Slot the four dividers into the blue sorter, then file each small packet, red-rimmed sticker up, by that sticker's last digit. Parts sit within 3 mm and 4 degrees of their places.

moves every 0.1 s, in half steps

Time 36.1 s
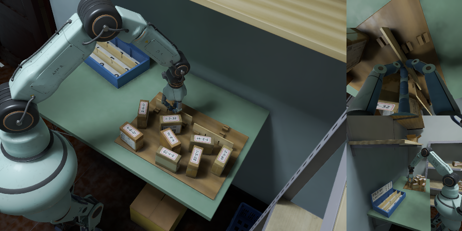C550 R522748461501600502600499498006t500490647i511506647m490505647e462626436

Ri500500499m505497499
Rt500501499i498499499
Rt500508497i491494495m508496495
Rt500514494i483490490m514493490
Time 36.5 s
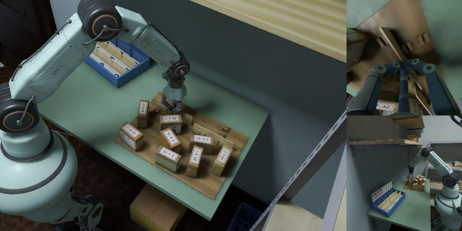C550 R522749461501600502600499498002t500492646i510506647m494503646e462626436

R500498500t500517491i478488486m519490485
R500492500t500515491i479488486
R500482500
R500464500m518490487
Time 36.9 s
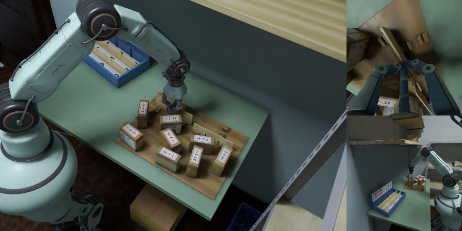C550 R522746461501600502600499498000t500494645i509506646m494503645e461625436

R494446503500498500500
R474438511500488500500
R452440522500478500500
R432456530499470501500
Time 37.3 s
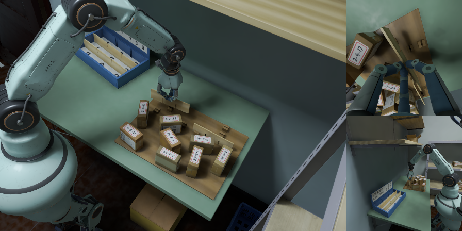C550 R517734464502600502600498507000t500494645i509506646m494503645e453617434

R420472536499466501500
R419486537499466501500
R417494538500464500500
R416498543501464501500
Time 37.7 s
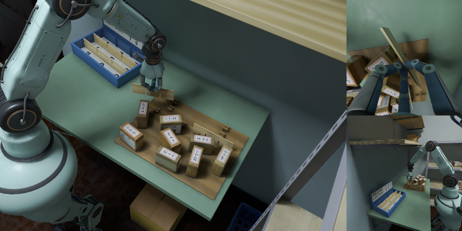C550 R499730472501600502595498533000t500494645i509506646m494503645e442610436

R419496548500464503500
R423496553500464503500
R430498557501466501500
R433498563501466501500
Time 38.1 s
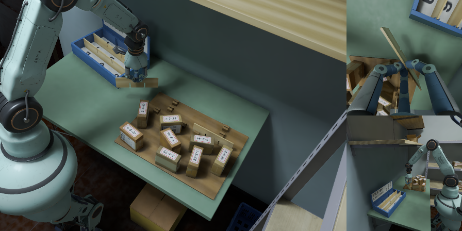C550 R480729485500600502580499559000t500494645i509506646m494503645e434608439

R435496568500464500500
R442496573500464500500
R448496578501464501500
R453496581501464501500
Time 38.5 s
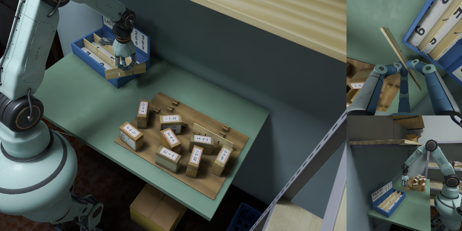C550 R468729502499600502561499579000t500494645i509506646m494503645e429609446

R460496583501466501500
R465498584501466501500
R469498586501466501500
R473498587501466501500
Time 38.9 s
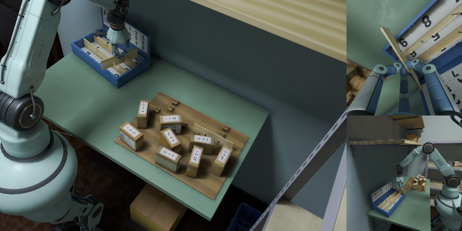C550 R460728520498600501539499592000t500494645i509506646m494503645e427614455

R475500583501468501500
R478504572503474500500
R481508561503484500500
R488510539501492501500
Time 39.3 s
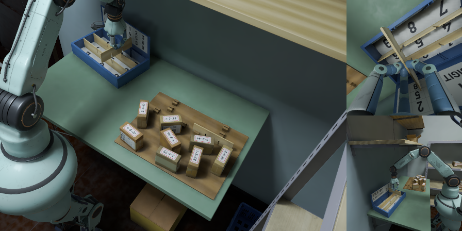C550 R456729535498600502523499597000t500494645i509506646m494503645e426621464

R493510521
R498506507
R501502501501500499500
R500500500
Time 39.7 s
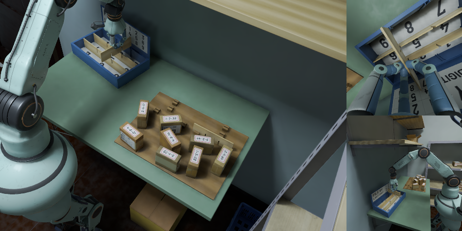C550 R455730537498600502522498597000t500494645i509506646m494503645e426623466

hold
hold
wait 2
R501510499503498500500
R500520497504496501500
